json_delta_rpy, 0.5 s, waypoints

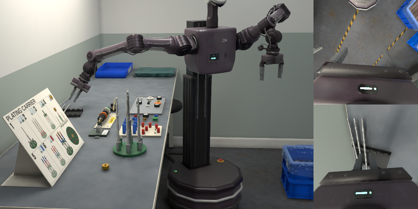R -126 -847 74, -1 -56 -83, 32 79 -53, 18. L 505 76 231, 0 0 -100, 0 100 0, 110. Base. Camera 2021 -1296 659, -87 40 -28, 42 91 -1

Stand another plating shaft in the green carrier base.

{"right": {"position": {"x": -9.8, "y": -6.7, "z": -10.8}, "rotation": {"roll": 0.6, "pitch": -0.6, "yaw": -0.7}}, "left": {"position": {"x": 0.8, "y": 0.3, "z": -0.5}}, "base": {"forward": -0.1, "left": 0.0, "turn_left": 0.0}}
